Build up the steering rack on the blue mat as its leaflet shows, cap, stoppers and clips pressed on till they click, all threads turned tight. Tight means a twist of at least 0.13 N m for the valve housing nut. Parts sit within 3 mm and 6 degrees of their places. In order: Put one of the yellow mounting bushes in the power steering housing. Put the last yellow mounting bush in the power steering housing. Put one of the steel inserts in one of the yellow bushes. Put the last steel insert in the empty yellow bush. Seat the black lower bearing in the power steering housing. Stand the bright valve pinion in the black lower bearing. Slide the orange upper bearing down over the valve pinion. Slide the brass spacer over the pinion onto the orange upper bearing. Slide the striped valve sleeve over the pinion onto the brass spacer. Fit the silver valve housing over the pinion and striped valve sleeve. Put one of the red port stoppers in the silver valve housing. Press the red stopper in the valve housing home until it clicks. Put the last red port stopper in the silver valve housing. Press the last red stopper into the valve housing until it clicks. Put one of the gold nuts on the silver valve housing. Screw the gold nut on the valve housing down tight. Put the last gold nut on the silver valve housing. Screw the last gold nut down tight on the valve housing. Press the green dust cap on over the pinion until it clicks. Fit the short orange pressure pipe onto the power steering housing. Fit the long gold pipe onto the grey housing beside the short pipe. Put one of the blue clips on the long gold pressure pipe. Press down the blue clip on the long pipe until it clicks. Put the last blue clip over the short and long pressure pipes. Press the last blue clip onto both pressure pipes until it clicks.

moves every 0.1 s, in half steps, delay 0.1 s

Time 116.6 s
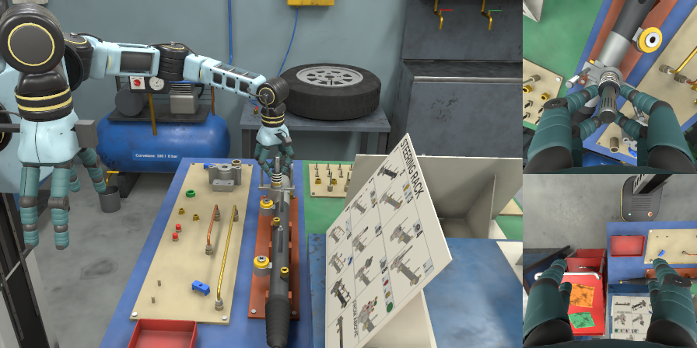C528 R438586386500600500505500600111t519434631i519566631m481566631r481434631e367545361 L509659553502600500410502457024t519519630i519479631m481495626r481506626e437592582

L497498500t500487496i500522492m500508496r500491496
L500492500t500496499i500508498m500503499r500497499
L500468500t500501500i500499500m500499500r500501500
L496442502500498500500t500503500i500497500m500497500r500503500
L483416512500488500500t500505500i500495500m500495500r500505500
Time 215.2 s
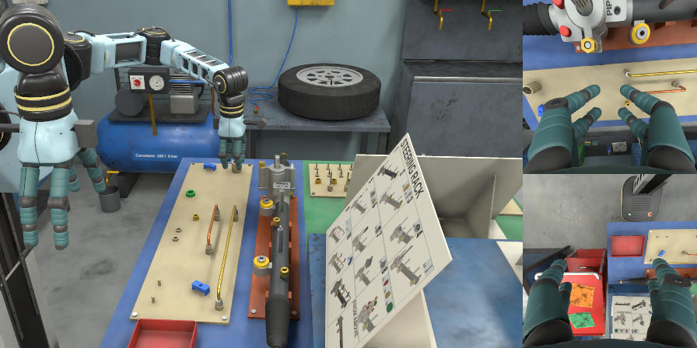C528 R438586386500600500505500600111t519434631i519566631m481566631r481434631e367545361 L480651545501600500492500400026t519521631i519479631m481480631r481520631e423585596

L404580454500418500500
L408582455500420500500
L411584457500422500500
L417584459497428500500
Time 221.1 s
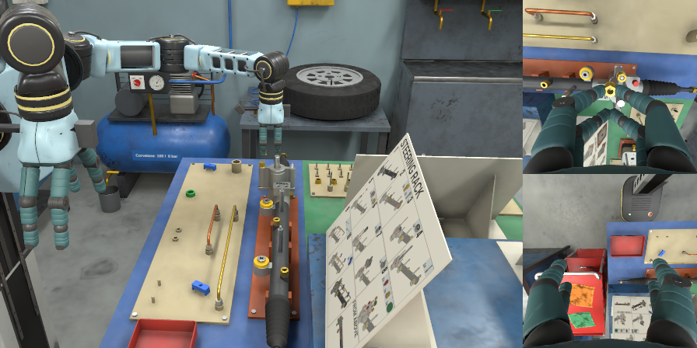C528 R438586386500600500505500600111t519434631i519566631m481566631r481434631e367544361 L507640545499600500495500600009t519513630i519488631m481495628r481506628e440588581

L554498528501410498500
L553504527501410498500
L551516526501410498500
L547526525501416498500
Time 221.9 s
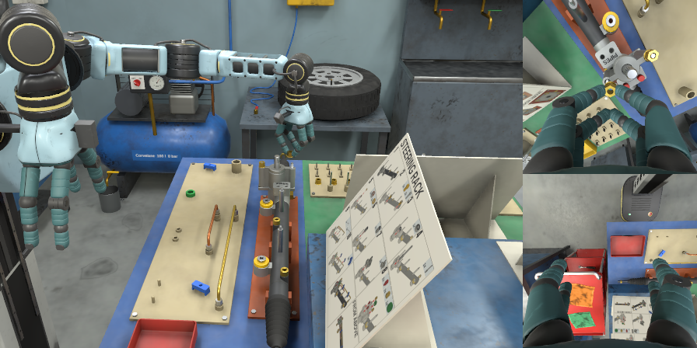C528 R439586385500600500505500600111t519434631i519566631m481566631r481434631e367544361 L523644552498600500419499559009t519513630i519488631m481495628r481506628e448588567

L499508502
L499502502500498497500
hold
hold
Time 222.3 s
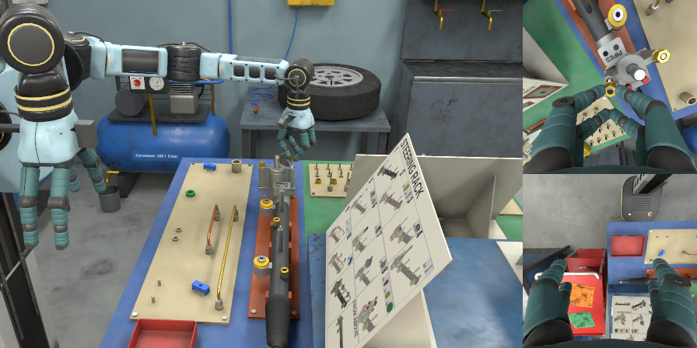C528 R438586386500600500505500600111t519434631i519566631m481566631r481434631e367545361 L524647553499600500416499555009t519513630i519488631m481495628r481506628e449589566

L497500500
L496500499
L495502496
L497504497
L496508499t500485494
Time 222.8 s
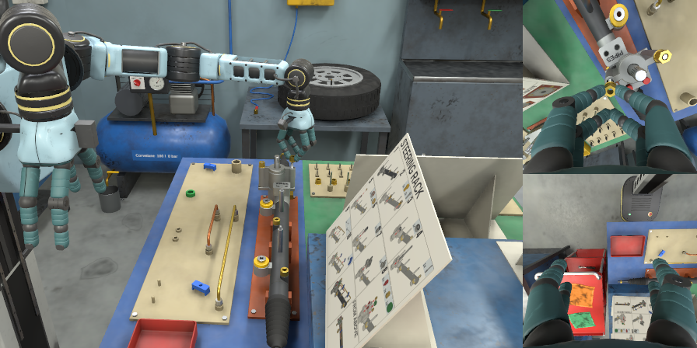C528 R439586385500600500505500600111t519434631i519566631m481566631r481434631e367545361 L524647553500600500416500554009t519513630i519488631m481495628r481506628e448589567

L497512500
L497514500
L497514500
L497514500
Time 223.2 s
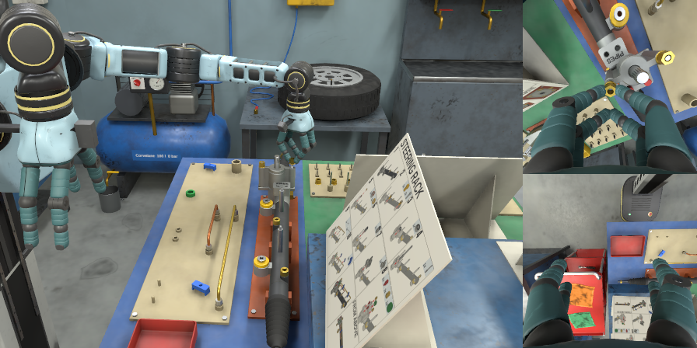C528 R438586385500600500505500600111t519434631i519566631m481566631r481434631e367545361 L524649552500600500416500554009t519513630i519488631m481495628r481506628e448590566

L497510500
L497506500
hold
hold
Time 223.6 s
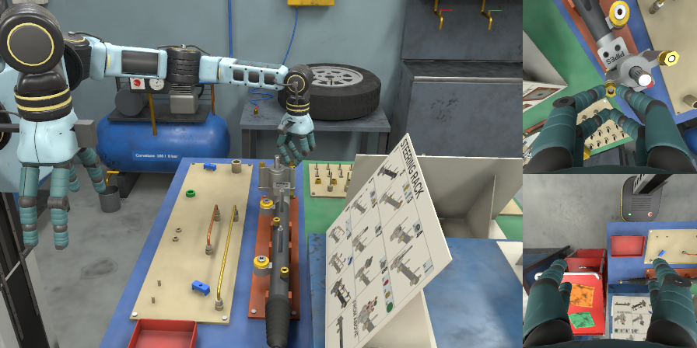C528 R438586386500600500505500600111t519434631i519566631m481566631r481434631e367544361 L524651552500600500416500554009t519514631i519489631m481495628r481506628e448591566

L504502495501546498500
L509502489501592498500
L511502483501632498500
L509502479500650500500
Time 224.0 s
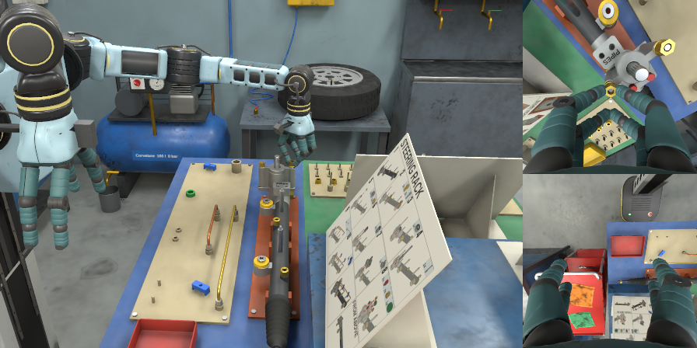C528 R438586386500600500505500600111t519434631i519566631m481566631r481434631e367544361 L525651552500600500427500568009t519514631i519489631m481495628r481506628e449590565

L506502477500658500500
L500502474500662500500
L494502475501662498500
L489502476498662499500
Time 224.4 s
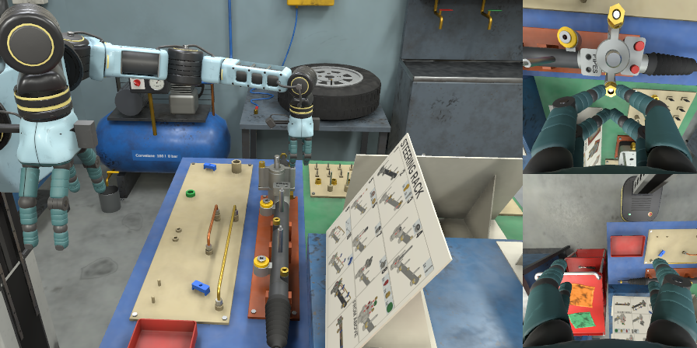C528 R438586385500600500505500600111t519434631i519566631m481566631r481434631e367544361 L526651548500600500510500599009t519514631i519489631m481495628r481506628e451590562

L486502479498662499500
L484502482500654500500
L484502487500614500500
L491502492500568500500
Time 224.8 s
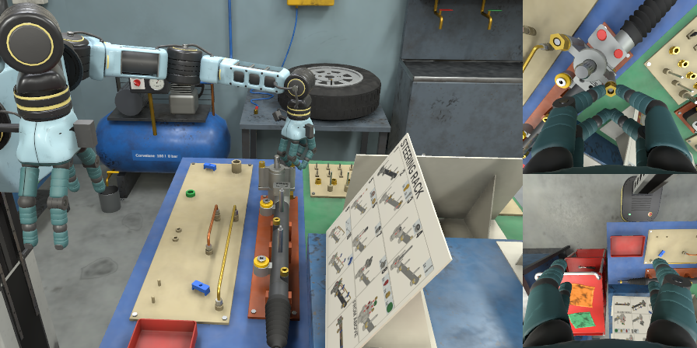C528 R438586386500600500505500600111t519434631i519566631m481566631r481434631e367544361 L524651545500600500581500559009t519513630i519488631m481495628r481506628e450590563

hold
hold
hold
hold
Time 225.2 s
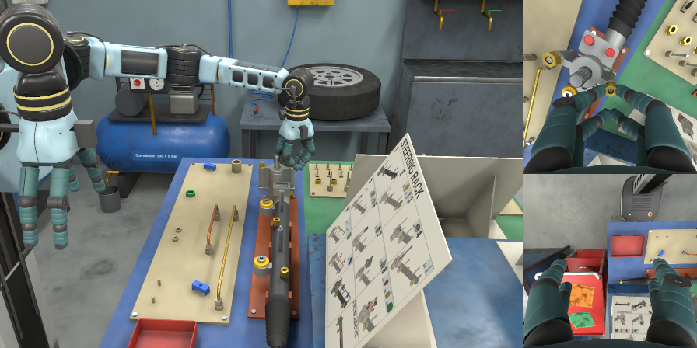C528 R438586386500600500505500600111t519434631i519566631m481566631r481434631e367544361 L523651544500600500591500541009t519513630i519488631m481495628r481506628e449590564

L500500500498492499500t499488495i501520490m500513493r500487493
L503500500498478499500t500496498i500507497m500504498r500496498
L507500503498448499500t500501500i500499500m500499500r500501500
L512500507500414500500t500503500i500497500m500497500r500503500
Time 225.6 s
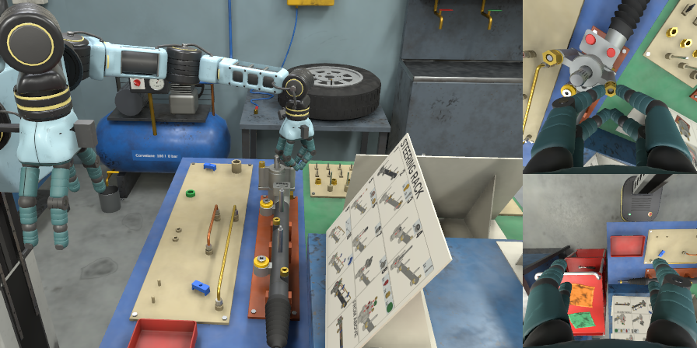C528 R438586386500600500505500600111t519434631i519566631m481566631r481434631e367544361 L523651544500600500588500547010t519514630i519488631m481494628r481506628e449590564

L513500513500382500500t500504500i500496500m500496500r500504500
L511498519500360500500
L507498523500350500500
L502498527501344498500i500498500m500495501r500505501
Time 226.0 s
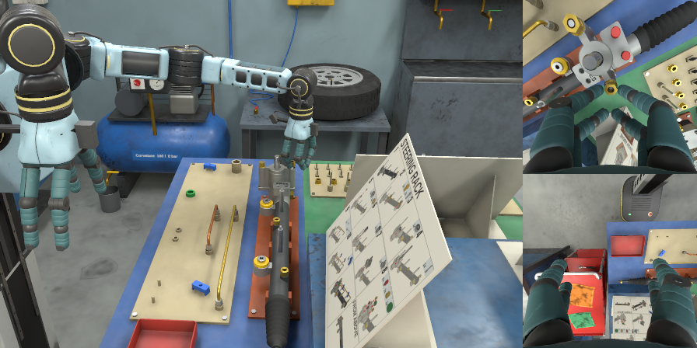C528 R439586385500600500505500600111t519434631i519566631m481566631r481434631e367544361 L526651546500600500545501589018t519518630i519484631m481491628r481510628e450590562

L497498526501342498500m500493502r500506502
L492500527500342500500m500493502r500506502
L488500524500342500500t499500501i500499500m500494502r500505502
L484500523500348500500
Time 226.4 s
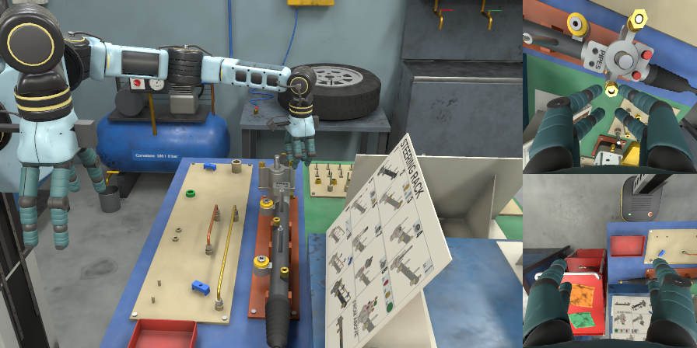C528 R438586385500600500505500600111t519434631i519566631m481566631r481434631e367545361 L526651550500600500463500593020t519518630i519482631m481485630r481516630e450590563

L486498514500388500500
L488498508500434500500
hold
Lr500501500
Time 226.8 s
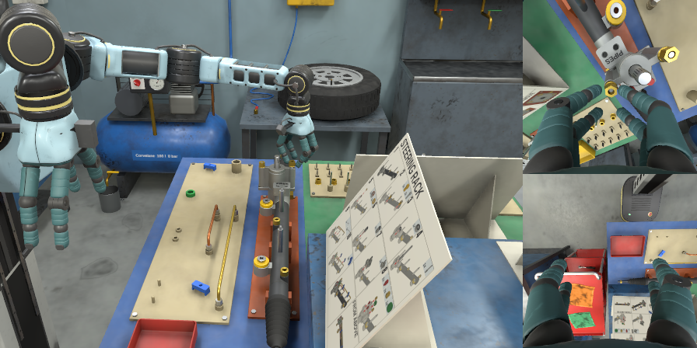C528 R438586386500600500505500600111t519434631i519566631m481566631r481434631e367545361 L524651552500600500418500558021t518518631i519482631m481482631r481518631e449590566

hold
hold
L496500502t500494500i500505500m500505500r500495500
L497502503498504499500r500495500
L499502502498512499500t500494500i500505500
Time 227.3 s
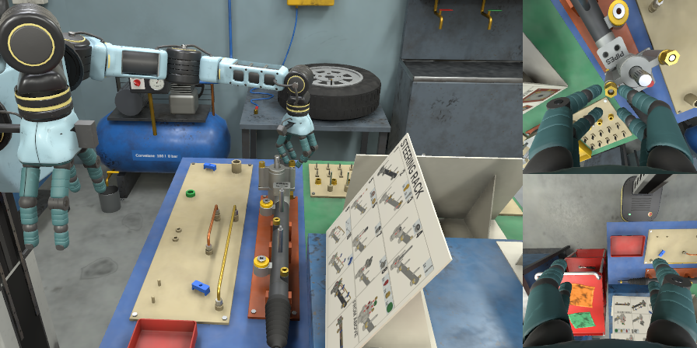C528 R439586385500600500505500600111t519434631i519566631m481566631r481434631e367544361 L524651552500600500417500556019t518517631i519482631m481483631r481518631e448591566

L501500498498524499500t500500499i500505500m500505500r500495500
L505500494500552500500t500496498i500505498m500503499r500497499
L508500491500582500500t500489496i500514494m500512495r500488495
L507500485500614500500t500483493i500522489m500520490r500480490
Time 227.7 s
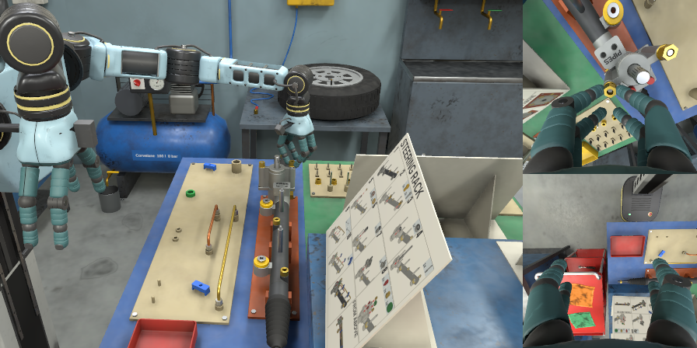C528 R438586386500600500505500600111t519434631i519566631m481566631r481434631e367544361 L524651552500600500421500562013t518515632i519486632m481488631r481513631e449591566

L508498481500636500500t500481491i500524487m500521488r500479488
L503498477500650500500i500525487m500517491r500483491
L500498474500656500500t500482492
L494498475498658499500m500516491
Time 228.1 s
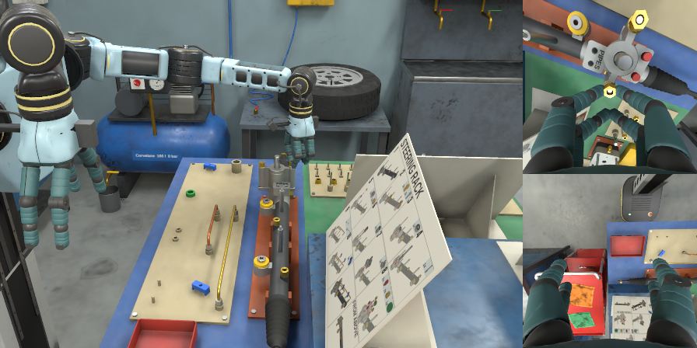C528 R438586386500600500505500600111t519434631i519566631m481566631r481434631e367544361 L526651550500600500480500598009t518512631i519487631m481495628r481506628e450590562

L489498476498660499500
L482498478498660499500
L479498481500652500500
L483498489500612500500
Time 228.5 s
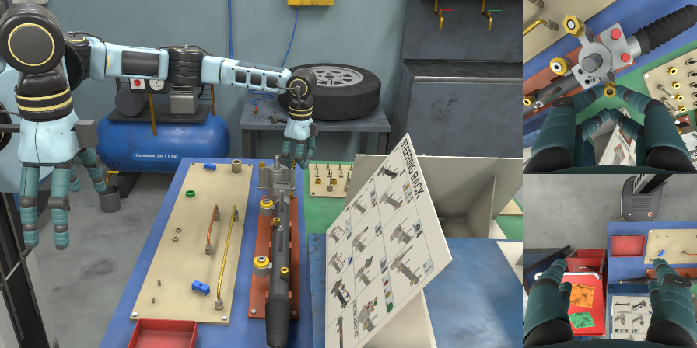C528 R438586386500600500505500600111t519434631i519566631m481566631r481434631e367545361 L525651546500600499561501579009t518512631i519487631m481495628r481506628e450590562

hold
L493498497500528500500
hold
hold
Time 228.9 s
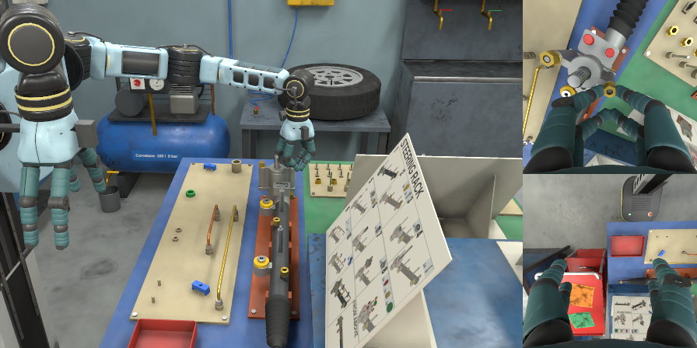C528 R438586386500600500505500600111t519434631i519566631m481566631r481434631e367545361 L523651544499600500590501543009t518512631i519487631m481495628r481506628e449590564

hold
L497496500500492500500t500487494i500520490m500512493r500488493
L500496500500478500500t500495498i500507497m500504498r500496498
L505496504500448500500t500501500i500499500m500499500r500501500
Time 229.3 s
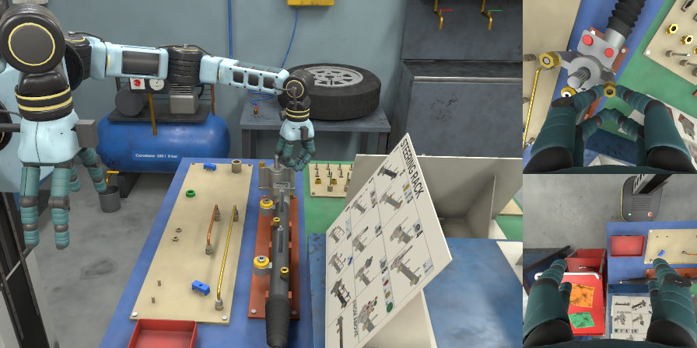C528 R439586386500600500505500600111t519434631i519566631m481566631r481434631e367545361 L523651544499600500591501541009t518512631i519487631m481495628r481506628e449590564

L508496509500414500500t500503500i500497500m500497500r500503500
L510496513500382500500t500505500i500495500m500495500r500505500
L511498519500360500500
L507498523501348498500i500498500
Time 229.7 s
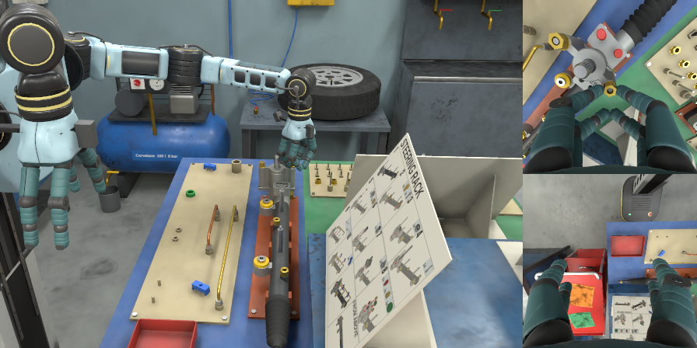C528 R438586385500600500505500600111t519434631i519566631m481566631r481434631e367545361 L525651545499600499569501572016t518516631i519484631m481492628r481509628e450590562

L503500528501342498500m500497501r500503501
L497500529500340500500m500495502r500504502
L492500527500338500500m500494502r500505502
L486498524500338500500m500495502r500505502
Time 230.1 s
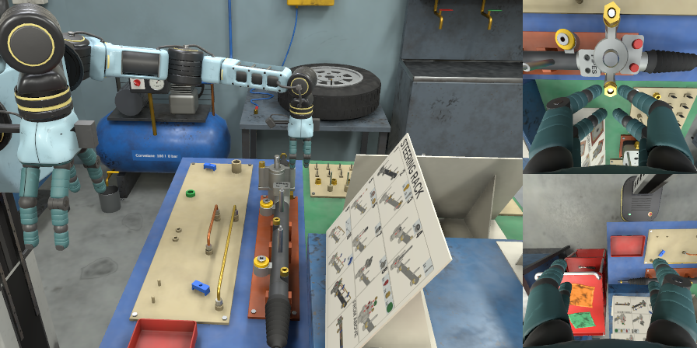C528 R438586385500600500505500600111t519434631i519566631m481566631r481434631e367545361 L526651549500600500494500600020t518518631i519482631m481488629r481513629e450590562

L482498522500346500500m500496501r500504501
L486498514500388500500
L490498510500434500500
Lr500501500
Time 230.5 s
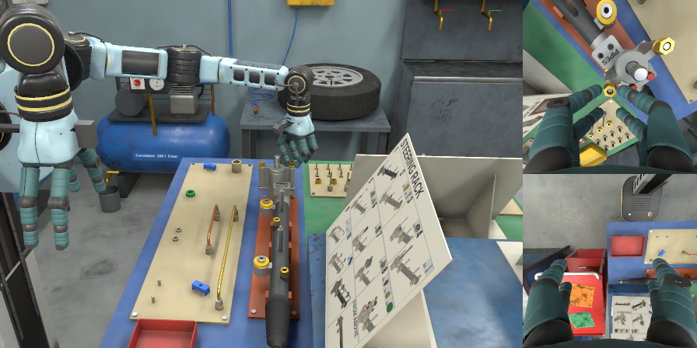C528 R438586385500600500505500600111t519434631i519566631m481566631r481434631e367545361 L524651552500600500423500564020t518518631i519482631m481483631r481517631e448590566

hold
Lm500499500
hold
L497500500t500495500i500505500m500504500r500496500
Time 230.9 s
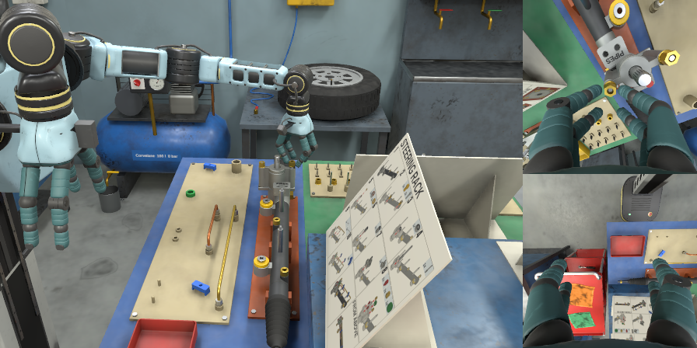C528 R438586385500600500505500600111t519434631i519566631m481566631r481434631e367544361 L524651553500600500416500554020t518518631i519482631m481482631r481518631e448591567

hold
L497502500498504499500i500505500r500496500
L498502499498512499500t501500500i500505500m500504500r500496500
L500502497500524500500i500501500m500504500r500496500
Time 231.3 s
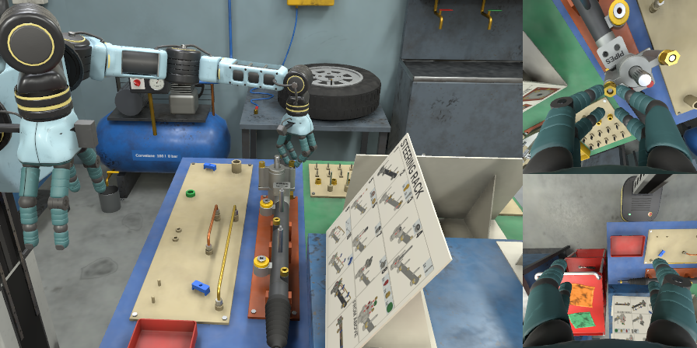C528 R438586386500600500505500600111t519434631i519566631m481566631r481434631e367544361 L524651553500600500416500554013t518515631i519486631m481485631r481515631e448591567

L502500494500552500500t500499500i500502499m500501500r500499500
L506500489500582500500t500492497i500511495m500508496r500492496
L507500485500614500500t499486494i500520490m500517491r500483491
L506498479500638500500t500482492i500526486m500522488r500478488
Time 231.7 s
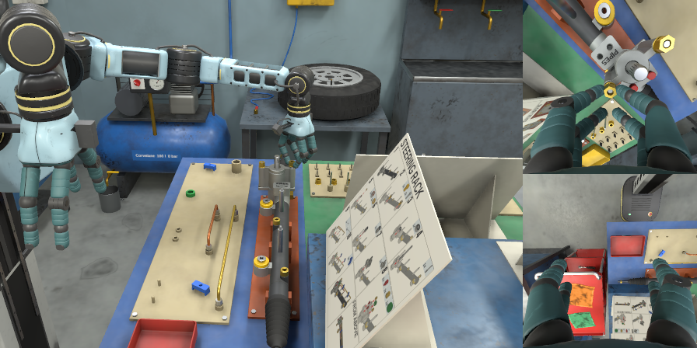C528 R439586386500600500505500600111t519434631i519566631m481566631r481434631e367544361 L525652552500600499436500577011t519514631i519487631m481491629r481509629e449590565

L503498477501652498500t500483492i500525487m500517491r500483491
L500496474501658498500t500484493
L494496475500660500500
L489496476500660500500
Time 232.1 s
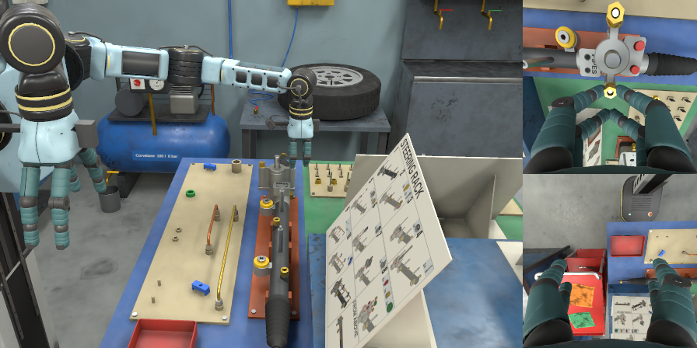C528 R439586386500600500505500600111t519434631i519566631m481566631r481434631e367545361 L526652548500600500511500599009t519513630i519488631m481495628r481505628e450590562

L485498477500660500500
L481498482500654500500
L483496489500614500500
L488496493
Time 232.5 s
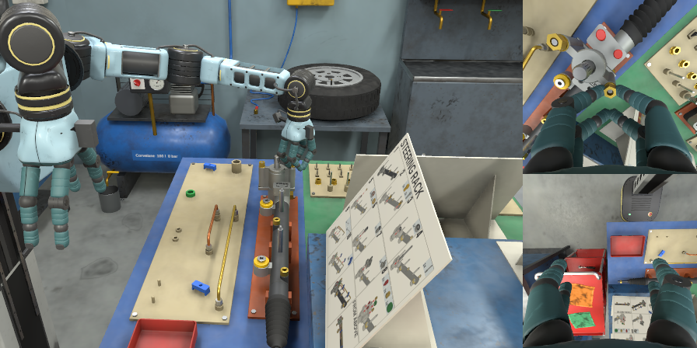C528 R438586386500600500505500600111t519434631i519566631m481566631r481434631e367545361 L524652545500600500581500558009t519513630i519488631m481495628r481505628e450590563

hold
hold
hold
hold
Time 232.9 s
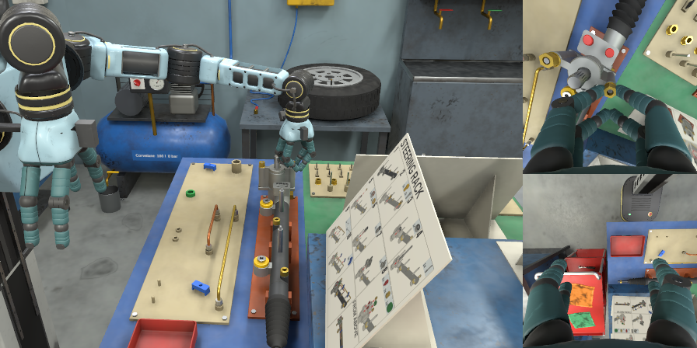C528 R439586386500600500505500600111t519434631i519566631m481566631r481434631e367544361 L523652544500600500591500541009t519513630i519488631m481495628r481505628e449590565

L498496499500492500500t500488495i500519491m500512494r500488494
L500494500500480500500t500496498i500507497m500504498r500496498
L505494504500448500500t500501500i500499500m500499500r500501500
L509494508500414500500t500503500i500497500m500497500r500503500
L512496514500380500500t500503500i500496500m500496500r500504500
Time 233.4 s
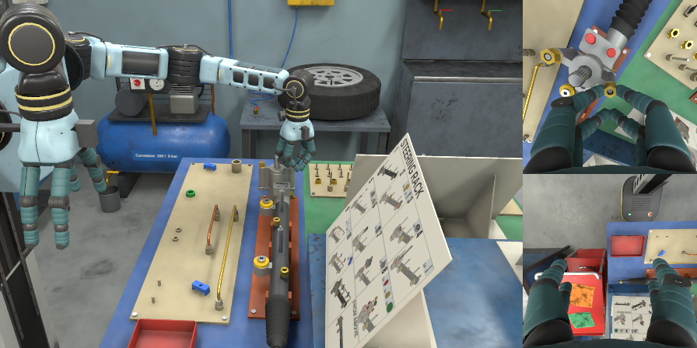C528 R439586386500600500505500600111t519434631i519566631m481566631r481434631e367545361 L523651545500600500587501550012t519514630i519487631m481494628r481506628e449590564

L511498519500360500500
L507500523500348500500m500498500r500502500
L502500527500342500500t500501500
L496500527500340500500
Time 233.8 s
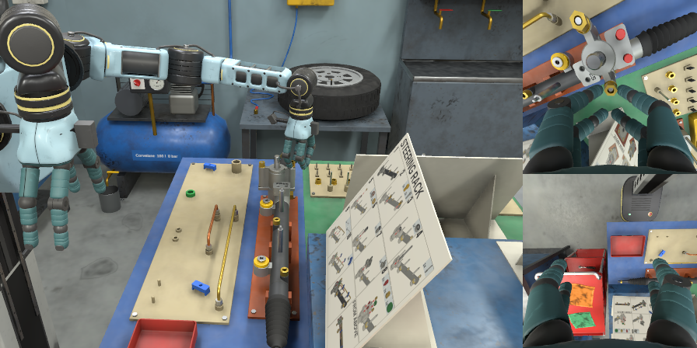C528 R438586385500600500505500600111t519434631i519566631m481566631r481434631e367544361 L526651547500600499536501593018t519517631i519483631m481490628r481510628e450589562

L492500527500340500500t500499500m500498501r500502501
L487498526500340500500t500500501i500499500m500495502r500505502
L482498522500346500500t500501500m500494502r500507502
L486498514500386500500t500501500m500494502r500506502
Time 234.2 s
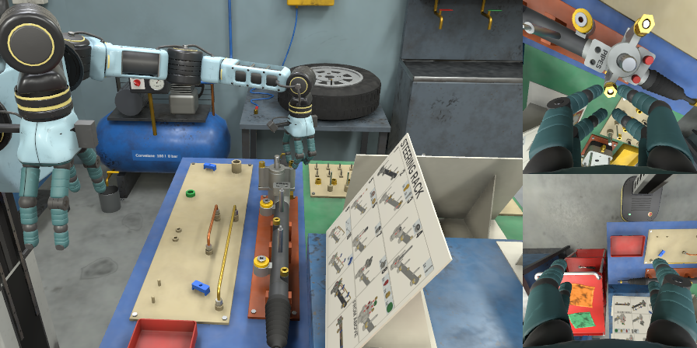C528 R438586385500600500505500600111t519434631i519566631m481566631r481434631e367545361 L525651551500600499452500588019t519517631i519483631m481488629r481511629e449590564

hold
Lm500497501r500503501
L496500502500490500500
hold
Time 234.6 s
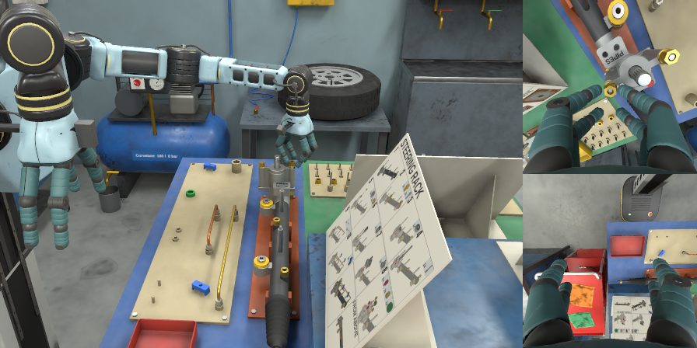C528 R438586386500600500505500600111t519434631i519566631m481566631r481434631e367545361 L524651552500600500417500556020t519518631i519482631m481483630r481517630e448591566

hold
hold
Lt500496500i500505500m500504500r500496500
L497500500500504500500
L498500499500512500500t500496500m500504500r500496500
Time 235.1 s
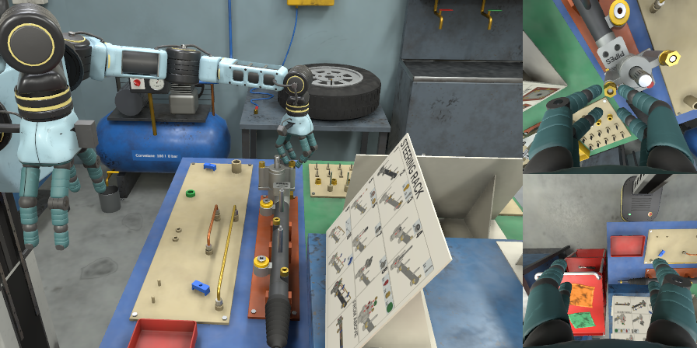C528 R438586385500600500505500600111t519434631i519566631m481566631r481434631e367545361 L524651553500600500416500554019t519517631i519482631m481483631r481518631e448591567

L500500497500526500500t500496500i500505500m500504500r500496500
L502500494500552500500t500501500i500499500m500504500r500496500
L505500491500582500500t500498499i500504498m500503499r500497499
L508500486500614500500t500491496i500514494m500511495r500488495
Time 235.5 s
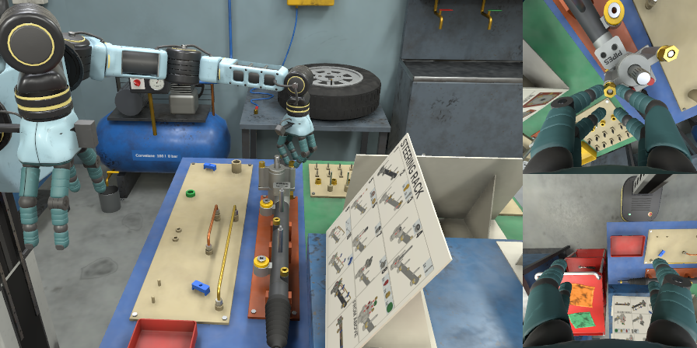C528 R438586386500600500505500600111t519434631i519566631m481566631r481434631e367544361 L524651552500600500423500564013t519514631i519485632m481488631r481513631e449591566

L508498481500638500500t500485494i500524489m500519490r500481490
L505498478500652500500t500483493i500526487m500520489r500480489
L500496474500658500500
L494496475498660499500m500516491r500484491
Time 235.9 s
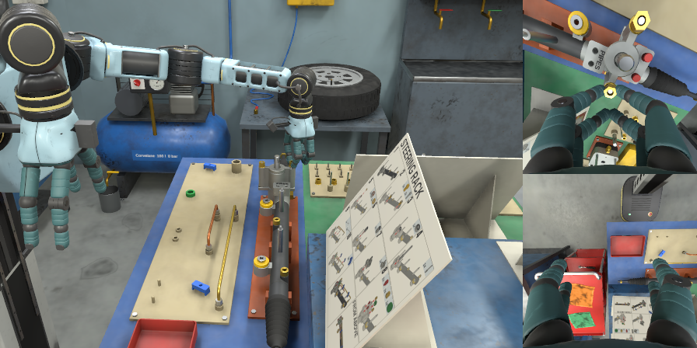C528 R439586385500600500505500600111t519434631i519566631m481566631r481434631e367545361 L526652550500600500479500598010t519513630i519487631m481495628r481506628e450590562

L489496476498660499500i500525487
L483496479498662499500
L479498481500654500500
L482496488500614500500
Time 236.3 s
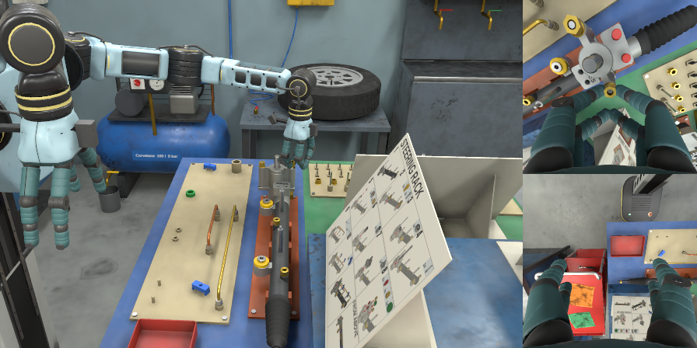C528 R439586386500600500505500600111t519434631i519566631m481566631r481434631e367545361 L525652546500600499560501580010t519513630i519487631m481495628r481505628e450590563

L488496493
L493496497500528500500
hold
hold
